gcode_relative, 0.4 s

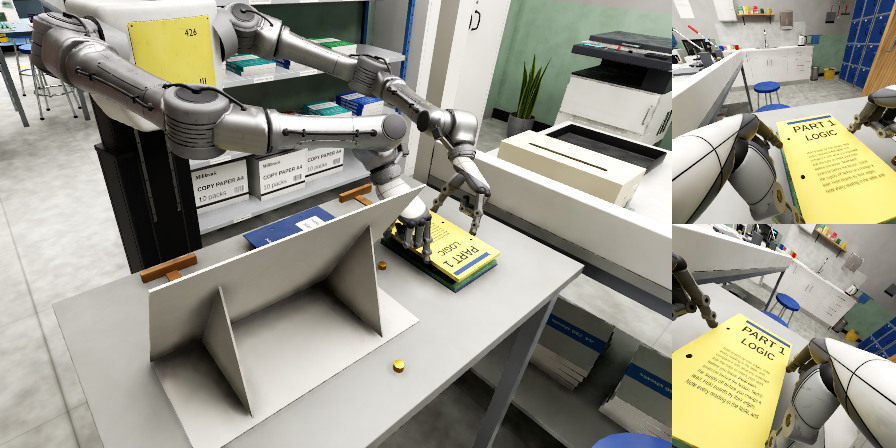R 768 56 45, 3 8 -100, 96 -29 1, 68, tips 9 -8 133, 16 105 136, 7 47 81, -11 43 72. L 805 209 48, -10 -51 -86, -98 18 1, 68, tips 9 9 133, 17 -105 136, 6 -47 81, -11 -43 71. Base. Camera 1055 -636 565, -48 69 -55, 81 59 4

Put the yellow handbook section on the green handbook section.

T1 G91 G1 X-0.3 Y0.5 Z-1.0 A0.0 B0.0 C0.0 S69.4
T1 M100 (index) 0.4 6.9 -2.2
T2 G91 G1 X0.3 Y-0.1 Z-1.1 A0.0 B0.0 C0.0 S53.3
